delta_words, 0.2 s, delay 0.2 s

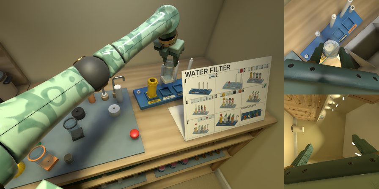R 113 680 -375, -77 -29 -57, 45 -88 -16, 110. L 126 333 542, 25 92 31, 78 0 -62, 44. Base. Camera 1425, 0 71 71, 100 0 0

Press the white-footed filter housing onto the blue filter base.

R right 0 L right 6 down 50 away 7 cw 2 close 11
